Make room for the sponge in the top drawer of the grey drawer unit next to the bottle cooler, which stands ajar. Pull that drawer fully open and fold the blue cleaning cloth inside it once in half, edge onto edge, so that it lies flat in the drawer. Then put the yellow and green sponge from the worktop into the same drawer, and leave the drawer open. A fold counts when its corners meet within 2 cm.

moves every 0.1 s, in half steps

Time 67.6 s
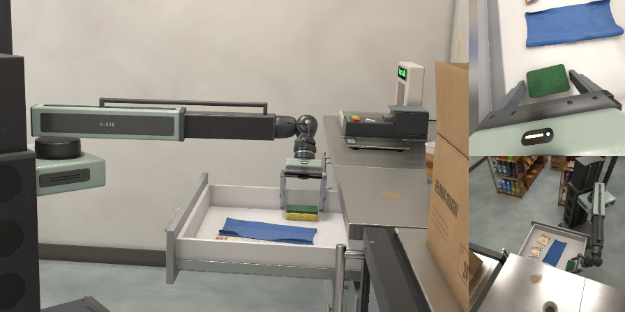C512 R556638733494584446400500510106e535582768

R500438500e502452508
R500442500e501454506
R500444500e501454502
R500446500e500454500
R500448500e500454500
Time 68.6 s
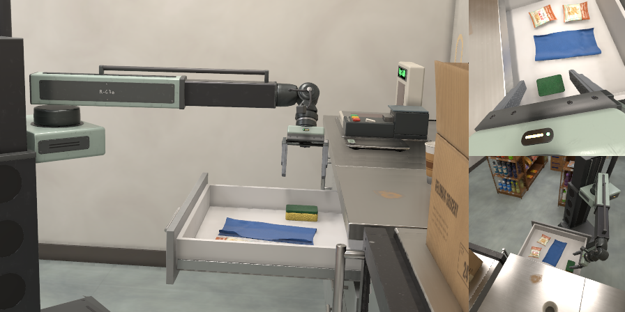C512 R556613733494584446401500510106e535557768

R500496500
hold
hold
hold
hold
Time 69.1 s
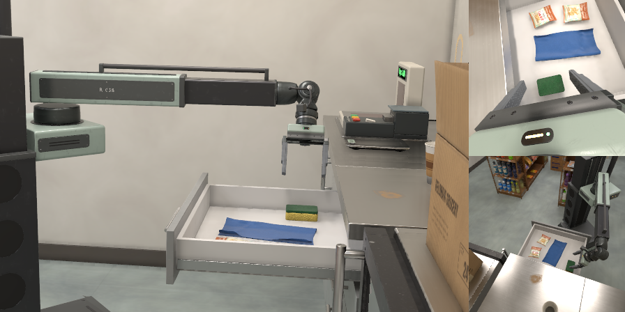C512 R556613733494584446400500510106e535557768

hold
hold
hold
hold
hold
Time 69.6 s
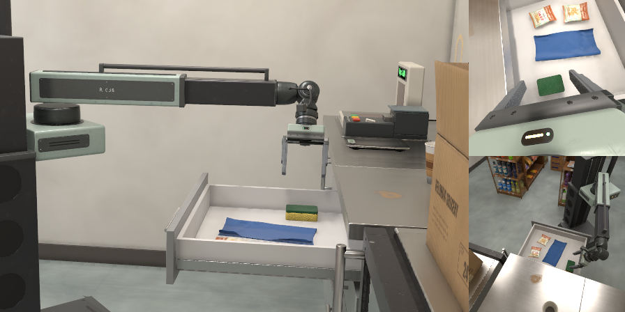C512 R556613733494584446400500510106e535557768

done
